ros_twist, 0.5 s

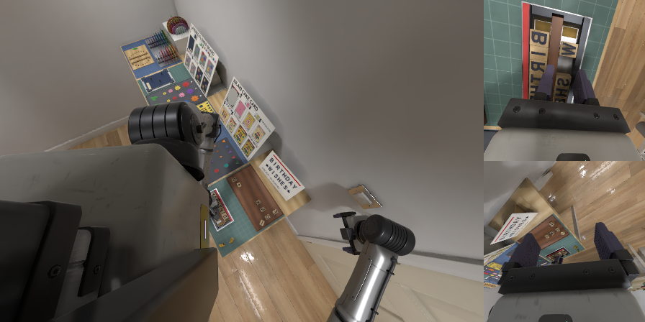R 518 8 1169, 0 0 -100, 0 -100 0, 94. L 15 144 859, 18 -38 -91, -90 -44 0, 35. Base. Head 85 68. Camera 165 57 1776, 3 37 -93, 100 -9 0

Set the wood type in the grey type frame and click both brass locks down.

right_twist: {linear: {x: 0.000, y: 0.000, z: 0.000}, angular: {x: 0.00, y: 0.00, z: 0.00}}
right_gripper: {position: 0.094}
left_twist: {linear: {x: 0.047, y: -0.015, z: 0.047}, angular: {x: 0.00, y: 0.00, z: 0.10}}
left_gripper: {position: 0.035}
cmd_vel: {linear: {x: 0.000, y: 0.000}, angular: {z: 0.000}}
head: {pan: 0.00, tilt: 0.00}
